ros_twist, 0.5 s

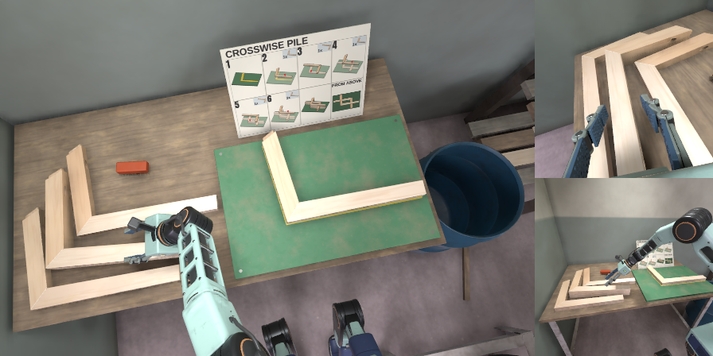R 537 448 96, 12 73 -67, 99 -16 0, 64. Base. Camera 343 104 1061, 28 -6 -96, -26 -97 -2

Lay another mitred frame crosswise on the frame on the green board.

twist: {linear: {x: 0.009, y: 0.190, z: -0.027}, angular: {x: 0.01, y: 0.01, z: -0.02}}
gripper: {position: 0.064}
cmd_vel: {linear: {x: 0.000, y: 0.000}, angular: {z: 0.000}}
